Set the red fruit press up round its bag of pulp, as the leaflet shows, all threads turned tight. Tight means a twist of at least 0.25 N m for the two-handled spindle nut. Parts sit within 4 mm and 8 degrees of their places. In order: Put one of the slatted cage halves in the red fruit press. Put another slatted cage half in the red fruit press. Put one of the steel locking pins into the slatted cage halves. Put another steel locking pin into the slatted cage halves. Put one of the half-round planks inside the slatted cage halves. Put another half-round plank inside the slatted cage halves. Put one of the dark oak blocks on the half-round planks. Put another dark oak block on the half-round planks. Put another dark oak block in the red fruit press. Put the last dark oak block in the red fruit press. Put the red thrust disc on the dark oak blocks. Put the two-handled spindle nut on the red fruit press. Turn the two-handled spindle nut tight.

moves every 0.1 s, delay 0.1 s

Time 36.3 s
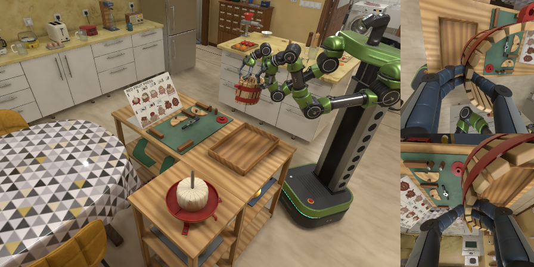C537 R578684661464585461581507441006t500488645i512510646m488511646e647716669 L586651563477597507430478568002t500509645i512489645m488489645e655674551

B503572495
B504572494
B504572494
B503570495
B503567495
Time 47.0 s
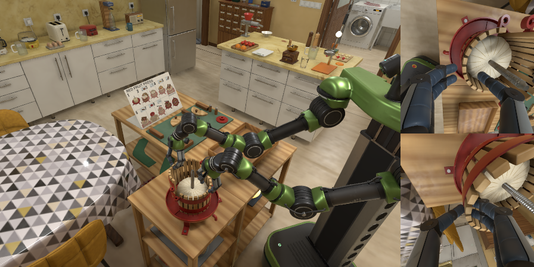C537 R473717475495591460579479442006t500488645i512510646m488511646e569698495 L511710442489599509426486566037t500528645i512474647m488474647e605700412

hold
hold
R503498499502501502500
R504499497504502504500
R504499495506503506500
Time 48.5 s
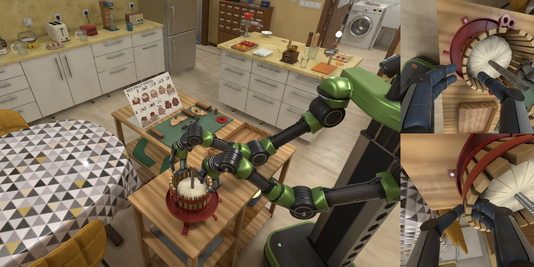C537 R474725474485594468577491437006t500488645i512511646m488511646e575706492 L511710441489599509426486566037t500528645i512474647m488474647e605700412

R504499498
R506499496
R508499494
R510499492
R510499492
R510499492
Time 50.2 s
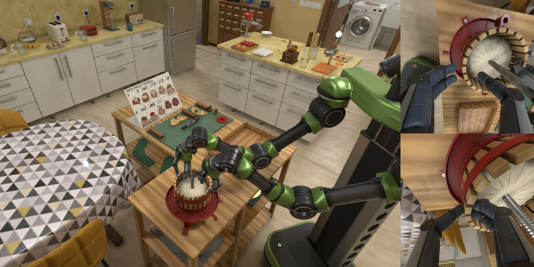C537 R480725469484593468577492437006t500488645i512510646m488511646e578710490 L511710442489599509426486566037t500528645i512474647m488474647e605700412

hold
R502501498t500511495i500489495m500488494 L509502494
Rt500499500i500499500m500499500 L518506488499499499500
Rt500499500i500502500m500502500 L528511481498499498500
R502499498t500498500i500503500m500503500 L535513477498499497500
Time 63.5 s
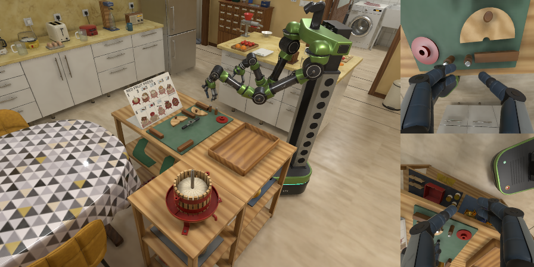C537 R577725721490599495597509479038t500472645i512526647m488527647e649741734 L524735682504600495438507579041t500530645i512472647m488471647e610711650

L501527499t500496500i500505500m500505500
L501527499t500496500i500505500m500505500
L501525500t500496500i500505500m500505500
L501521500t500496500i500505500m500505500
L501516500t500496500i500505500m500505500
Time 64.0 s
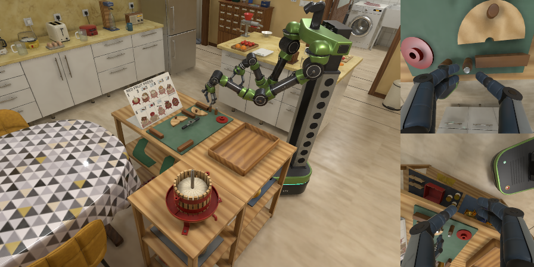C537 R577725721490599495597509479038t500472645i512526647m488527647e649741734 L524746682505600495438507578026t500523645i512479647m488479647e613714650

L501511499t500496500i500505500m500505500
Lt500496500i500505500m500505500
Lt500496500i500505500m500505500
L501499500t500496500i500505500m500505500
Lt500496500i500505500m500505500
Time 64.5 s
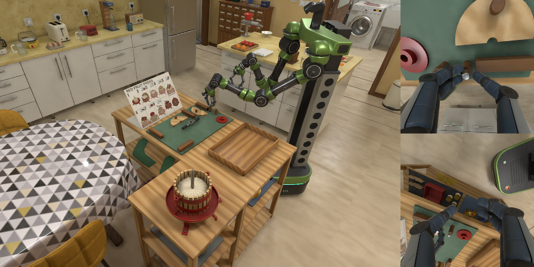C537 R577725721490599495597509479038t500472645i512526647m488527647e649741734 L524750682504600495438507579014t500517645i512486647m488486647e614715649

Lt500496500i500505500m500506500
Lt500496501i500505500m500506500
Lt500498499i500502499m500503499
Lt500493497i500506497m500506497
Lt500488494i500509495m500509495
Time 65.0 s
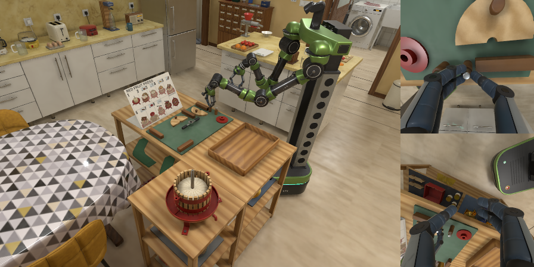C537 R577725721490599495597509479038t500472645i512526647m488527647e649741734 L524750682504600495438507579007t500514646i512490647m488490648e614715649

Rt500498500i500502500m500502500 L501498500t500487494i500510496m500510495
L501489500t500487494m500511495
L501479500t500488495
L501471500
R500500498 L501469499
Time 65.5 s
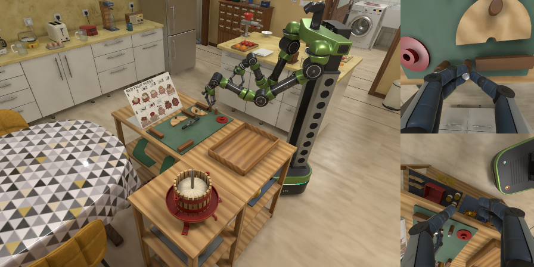C537 R577725721490599495597509479041t500470645i512528647m488528647e649741734 L524746682504600495438507579004t500512644i512492646m488491646e612714650

R494501492500500499500 L500466498
R487502484 L499465495
R478504474501500498500 L494467482
R472506467501500497500 L489471467500499500500
R466507459501500496500 L485473453500498500500
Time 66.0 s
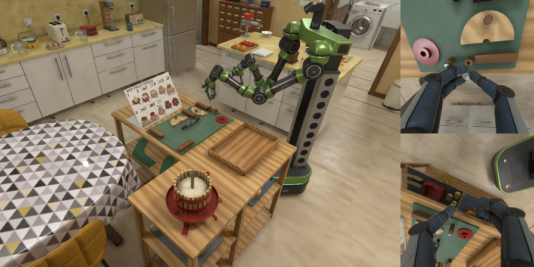C537 R572726715492600496597507479041t500470645i512528647m488528647e643739730 L523732679504600495438507578004t500512644i512492646m488491646e608709648

R463508456501500496500 L483475447500497500500
R461508453501500496500 L482475445500497500500
R461509453500500496500 L482475445500497500500
R461508453500500496500 L482474445500497500500
R461508454500500496500 L482475445
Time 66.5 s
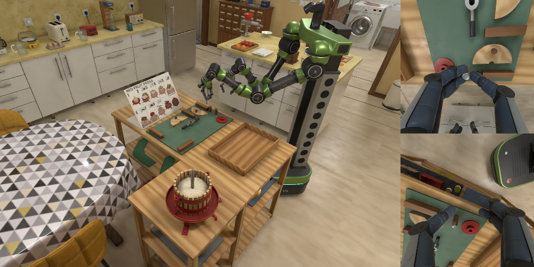C537 R555731695499600497598500479041t500470645i512528647m488528647e630731720 L515721656504600495435507576004t500512644i512492646m488491646e600701637

R463508456501499496500 L483476447499498500500
R465508459500499497500 L484477450500498500500
R470506465500500498500 L487480458500498500500
R476505472500500498500 L490483466500498500500
R483503480 L493488476
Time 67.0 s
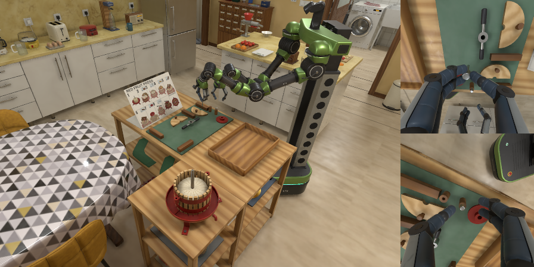C537 R539734677506600499598494479041t500470645i512528647m488528647e618719710 L507711633505600495433507574004t500512644i512492646m488491646e594690627

R489502487 L496491484
R494500493 L498495492
hold
hold
hold
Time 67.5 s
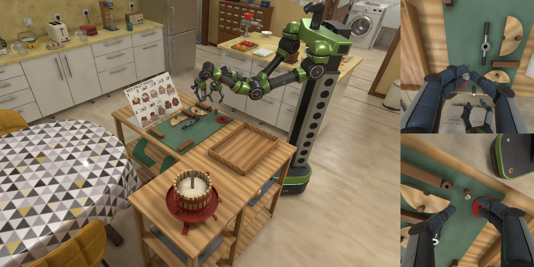C537 R535735672506600499598493480041t500470645i512528647m488528647e616716708 L505709628505600495432507573004t500512644i512492646m488491646e593687624

hold
hold
R501500502 L502499502
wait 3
R501509501t500504500i500495500m500495500
R501519501500500499500t500505500i500494500
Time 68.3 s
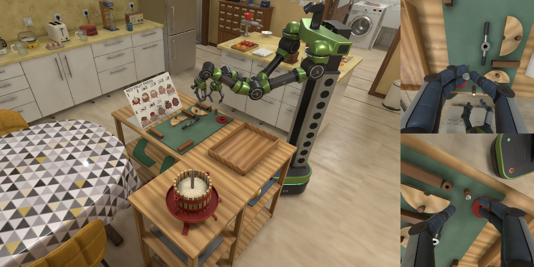C537 R535735672506600499598494480041t500470645i512528647m488528647e616717708 L505709628505600495432507573004t500512644i512492646m488491646e593687624

R502526502m500495500
R501526502t500505500i500494500m500495500
R501524501t500505500i500494500m500495500
R501521501i500494500m500495500
R501515500t500505500i500494500m500495500
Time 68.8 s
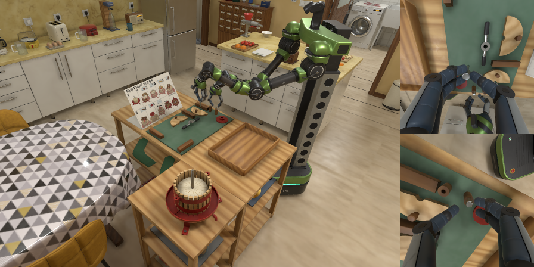C537 R535746672507600499598492480025t500478645i512519647m488521647e619720710 L505709628505600495432507573004t500512644i512492646m488491646e593687624

R501510501t500504500i500494500m500495500
R501505501t500504500i500494500m500495500
Rt500504500i500494500m500494500
Rt500504500i500494499m500499499
Rt500504500i500499499m500500499
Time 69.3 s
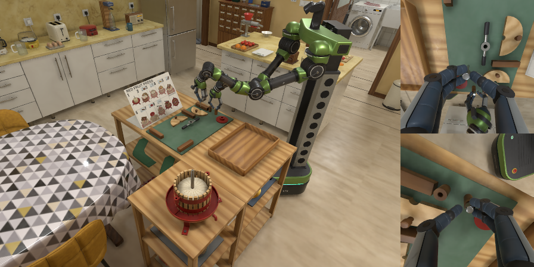C537 R535750672507600499598493480012t500484645i512512647m488514647e619721710 L505709628505600495432507573004t500512644i512492646m488491646e593687624

Rt500504500
Rt500504500
R501499500t500504500
Rt500505500
Rt500502499i500497499m500497499
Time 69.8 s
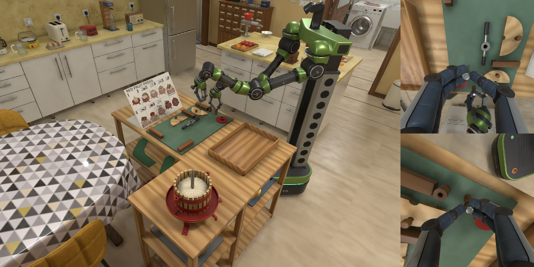C537 R535750672507600499598493480008t500489645i512512646m488516646e619721710 L505709628505600495432507573004t500512644i512492646m488491646e593687624

Rt500507497i500493498m500493498
Rt500511494i500489496m500489496
R501494501m500489496 L506499501500499501500
R501484501t500512495m500487496 L516499501500499503500
R501474501t500511495i500495498m500487495 L528499502499500505500
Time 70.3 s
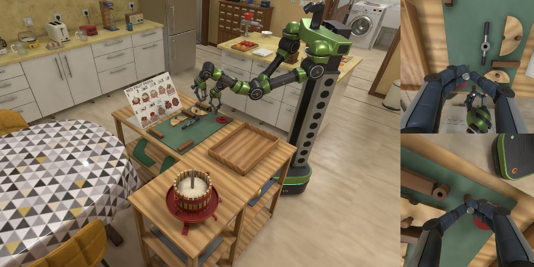C537 R535749672507600499598493480002t500492644i512507645m488515646e619720710 L506709628504600495432507573004t500512644i512492646m488491646e594690624

R501469501 L538499502499500507500
R502466501 L547499502499500508500
R503463502 L554499502499500509500
R510461505499500502500 L559500502499500510500
R522459511497500505500 L561500502499500510500m500512494
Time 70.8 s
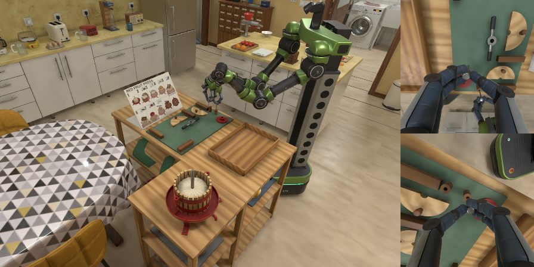C537 R535735672507600499598493480002t500492644i512506645m488515646e616717708 L524708628492599494431499573003t500512644i512492646m488491646e608711625

R533459517496500507500 L560500503499500510500
R539459520496500508500 L556499503499500509500
R538463520496500507500 L549499503499500508500
R533469517497500506500 L541500502499500507500
R525477513498500504500 L531500501500500505500
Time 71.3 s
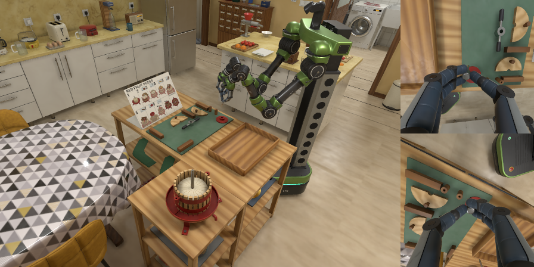C537 R549718679496600492598503480002t500492644i512506645m488515646e623723711 L548708629476597492432489573003t500512644i512492646m488491646e625727626

R518484509499500503500 L522500501500500503500
R511490506 L513500500
L507500501
R503498502t500510495m500486494
hold
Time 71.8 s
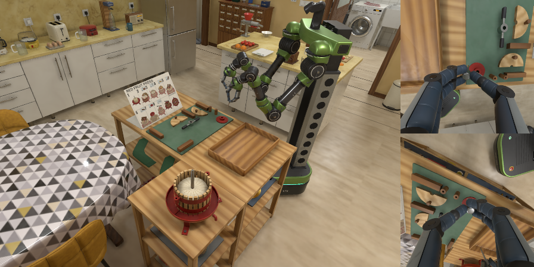C537 R555712682492599491598506480002t500492644i512506645m488515646e624724712 L555709629472596492433486573003t500512644i512492646m488491646e629730626

R501499501
hold
B498502500
Ri500496499 B493507498
B485514497
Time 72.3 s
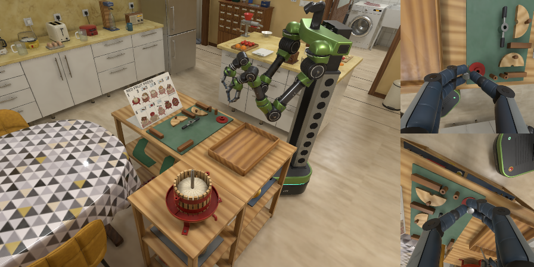C537 R556712682492599491598506479002t500492644i512506645m488515646e625724711 L556709629473596492433487573003t500512644i512492646m488491646e630730625

L503498498500500501500 B477522495
R504497498500500501500 B469530494
B463536493
R502499498 B458540492
B455544491
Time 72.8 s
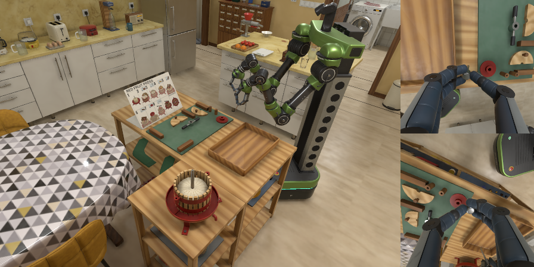C537 R574712670492599491597506477002t500492644i512506645m488515646e643725697 L573709616472596493435486574003t500512644i512492646m488491646e647730611

B452546490
B451547490
B452547490
L501499501 B454546490
B457542491
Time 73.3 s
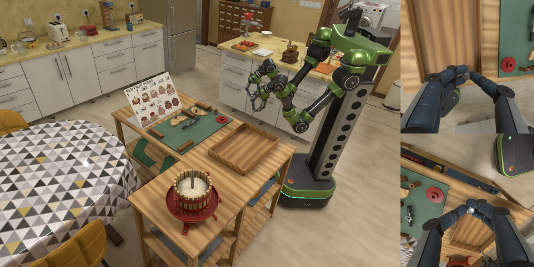C537 R600712650491599491596506474002t500492644i512506645m488515646e670725676 L597709597472596494437486577003t500512644i512492646m488491646e670730589

B461537492
B467532493
B473526495
B481518496
B489510498
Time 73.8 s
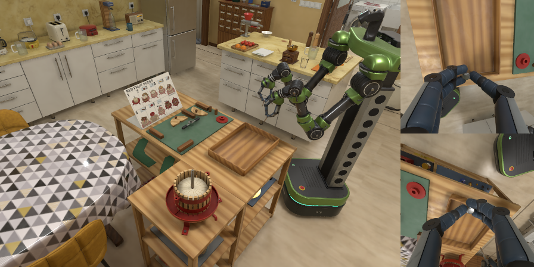C537 R616712637491599492596506471002t500492644i512506645m488515646e687725661 L612709584471596495439486578003t500512644i512492646m488491646e685730575

B496505499
B499507499
Rt500510496i500497499m500485494 B500514497
B500523495
B500531494
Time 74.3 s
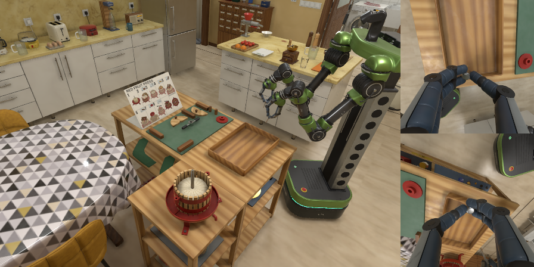C537 R616712634491599491595506470002t500492644i512506645m488515646e688725656 L612709581472596494440487579003t500512644i512492646m488491646e685730569

B500539492
B500546490
B499552489
B499558488
B500562487
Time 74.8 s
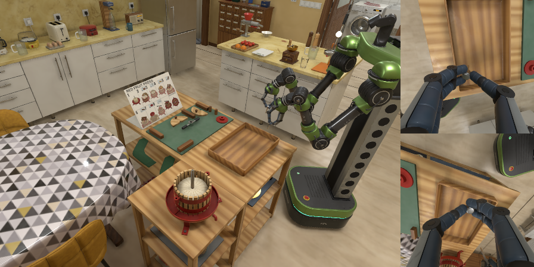C537 R616712613491599492594506467002t500492644i512506645m488515646e688725633 L609709560471596496443487581003t500512644i512492646m488491646e682730547

B500566486
B500569486
B500570486
B500570486
B500570486
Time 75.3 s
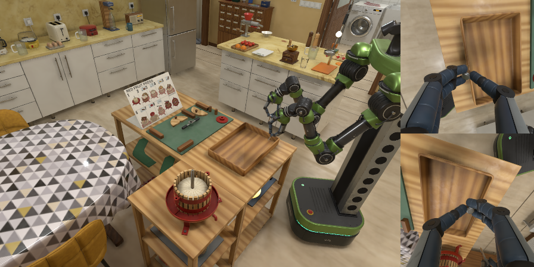C537 R614712584490599493592506462002t500492644i512506645m488515646e687725600 L604709531471596497447486584003t500512644i512492646m488491646e676730515

B500568486
B499565486
B499562487
B500557488
B500551490
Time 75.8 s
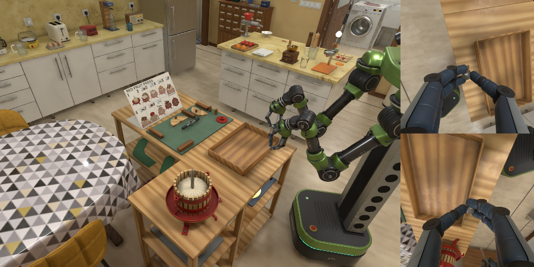C537 R610712556490599493590506458002t500492644i512506645m488515646e684725570 L598709505471596499451486586003t500512644i512492646m488491646e669730485

B500545491
B500538492
B500530493
B499522495
B499513497
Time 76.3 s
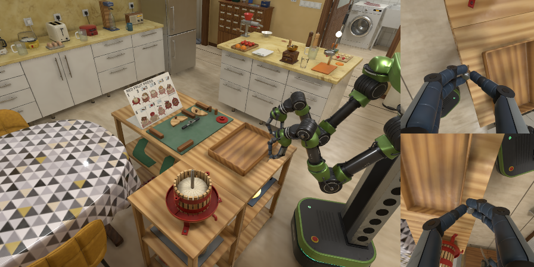C537 R607712542490599493589506455002t500492644i512506645m488515646e682725553 L594709490471596500454486588003t500512644i512492646m488491646e665730469

B500505499
hold
hold
hold
Rm500484493
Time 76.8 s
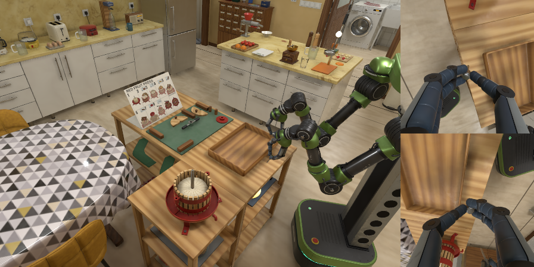C537 R607712542490599493589506455002t500492644i512506645m488515646e681725552 L594709490471596500454486588003t500512644i512492646m488491646e664730467

hold
hold
hold
hold
B502504500
B507513500
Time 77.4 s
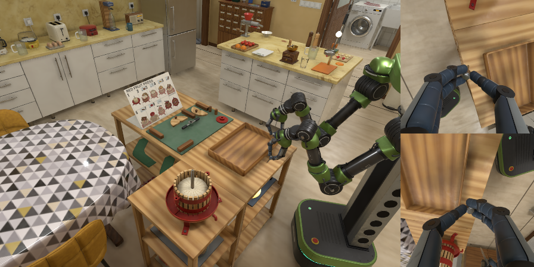C537 R607712541490599493589506455002t500491644i512506645m488515646e681725552 L593709490471596500454486588003t500512644i512492646m488491646e664730467

B515525499
B522537499
Li500509496m500511495 B527546499
B529552499
B530554499
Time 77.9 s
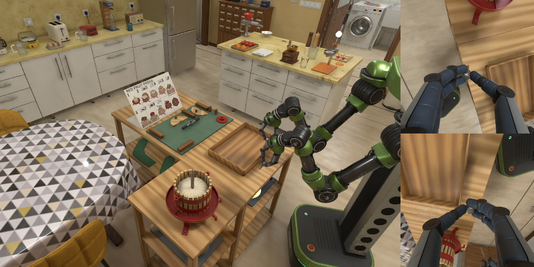C537 R591712524490599493589506455002t500491644i512506645m488515646e666724535 L577709473471596500454487588003t500512644i512492646m488491646e648730450

B530552499
B527546499
B522537499
B515526500
B508514500
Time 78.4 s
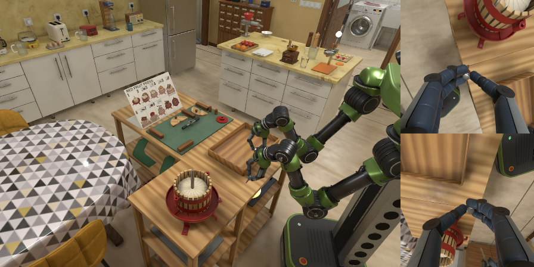C537 R575712506490599494589506454002t500491644i512506645m488515646e651725518 L561709454471596500454486588003t500512644i512492646m488491646e633730434

B505508500
B509512500
B517523499
B526535499
B533544499
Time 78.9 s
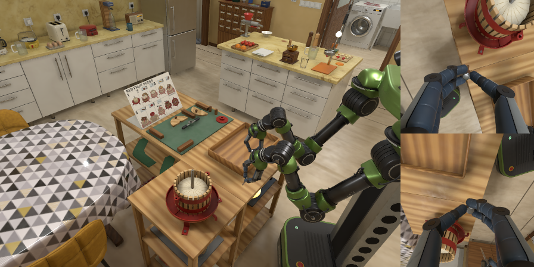C537 R566712499489599493589506454002t500491644i512506645m488515646e640724508 L552708447471596499455487588003t500512644i512492646m488491646e622730423

B536548500
B535547499
B532543499
B526535499
Rt500510496i500498500 B519525500
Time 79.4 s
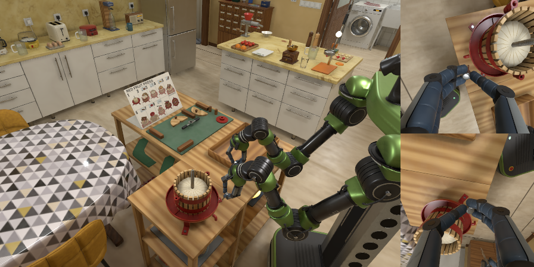C537 R543712479490599494589506454002t500491644i512506645m488515646e618725489 L529709427471596500455486588003t500512644i512492646m488491646e600730405

B510513500
hold
hold
hold
hold
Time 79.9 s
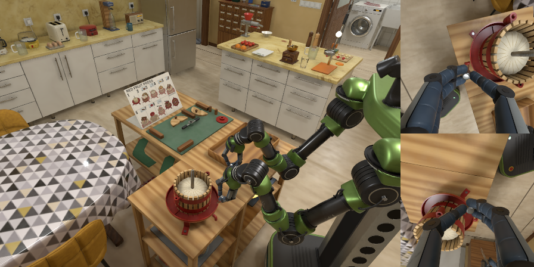C537 R541712477489599493589506454002t500491645i512507646m488514646e615725487 L527708426471596500455486588003t500512644i512492646m488491646e597730402

hold
hold
hold
hold
hold
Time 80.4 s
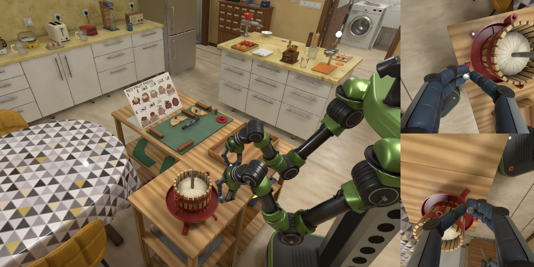C537 R540712476490599493589506454002t500491645i512507646m488514646e614725486 L526709425471596500455486588003t500512644i512492646m488491646e597730402

hold
hold
R493494500501499498500
R484488500501498497500
R471482499502497495500
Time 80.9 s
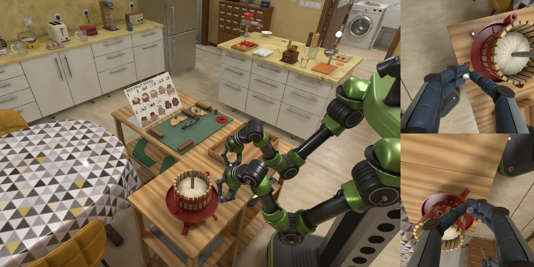C537 R538711476492599494589505455002t500491645i512507646m488514646e612722486 L526709425471596500455486588003t500512644i512492646m488491646e597730402

R462483499502497493500
R456488498502496492500
R454495498502496492500
R459501498502496493500
R466505499502497495500
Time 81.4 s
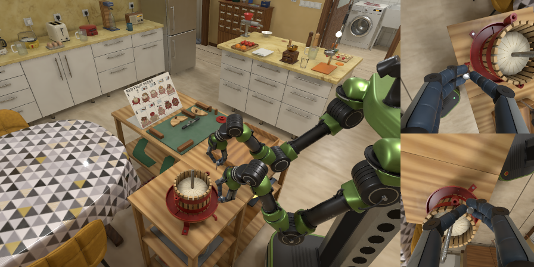C537 R519707475504600497592495460002t500491645i512506646m488514646e597707485 L526709425471596500455486588003t500512644i512492646m488491646e597730402

R476506500501498496500
R484504500500498498500
R492502500500499499500
R497500500
hold
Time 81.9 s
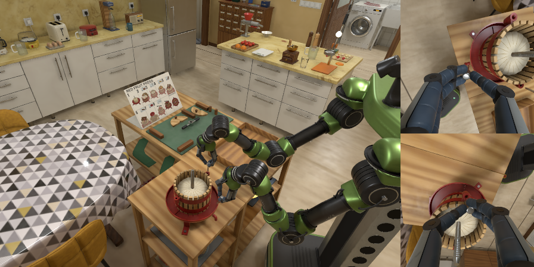C537 R512709475509600499592491462002t500491645i512507646m488514646e593701485 L526709425471596500455486588003t500512644i512492646m488491646e597730402

hold
hold
R501503500501500501500
R501507500502500501500
R501510500503500500500
R500510501503500500500
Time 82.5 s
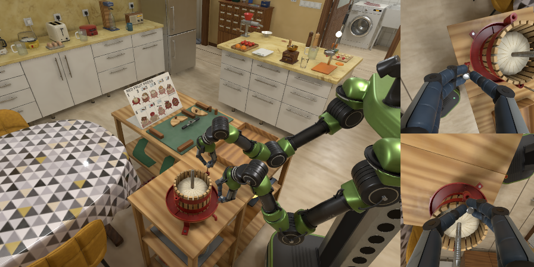C537 R512711475508600501592493462002t500491645i512507646m488514646e594702484 L526709425471596500455486588003t500512644i512492646m488491646e597730402

R500509501503500500500
R500508501
R501505501502500500500
hold
hold
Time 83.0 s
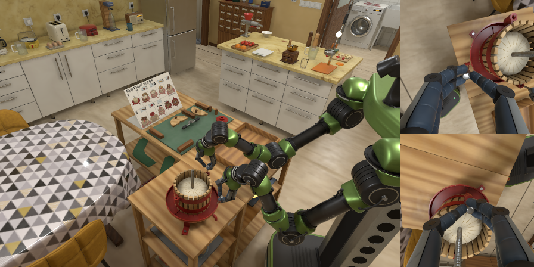C537 R511714475509600504592494462002t500491645i512506646m488514646e594703484 L526709425471596500455486588003t500512644i512492646m488491646e597730402

hold
R501505500
R501512500
R502517500
R501517501
R501514501
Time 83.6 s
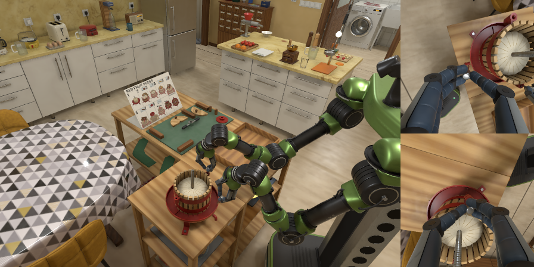C537 R511718475509600504592493462002t500491645i512506646m488514646e596705484 L526709425471596500455486588003t500512644i512492646m488491646e597730402

R501511501
hold
R501502500
hold
hold
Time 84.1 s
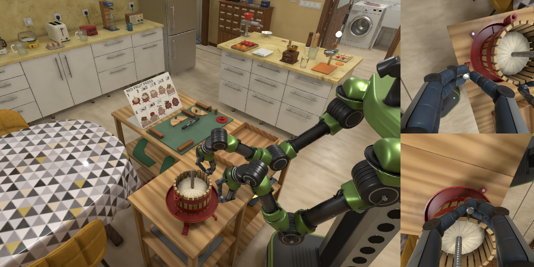C537 R511722475509600504592493462002t500491645i512506646m488514646e597707484 L526709425471596500455486588003t500512644i512492646m488491646e597730402

Rt500507497i500498499m500488495 L493492502500500499500
Rt500502499i500499500m500496499 L483485504
Rt500499500i500501500m500501500 L471477507499500497500
R501499501t500498500i500503500m500502500 L462474509498500495500
R501493501t500497500i500504500m500503500 L453473511497500492500
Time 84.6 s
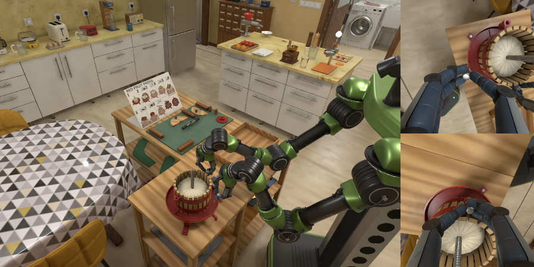C537 R511722475509600504592494462005t500490645i512507646m488516646e597707484 L519704426474596499455488588003t500512644i512492646m488491646e586722404

R501487501t500496500i500505500m500504500 L446477513497500490500
R501480500t500494500i500510501m500505500 L442488514497499488500
R501478500t500495500i500510500m500504500 L441500514497499487500
R502474500i500506500m500501500 L444513514497500488500
R502471501t500498500i500501500m500497500 L449521512497500489500
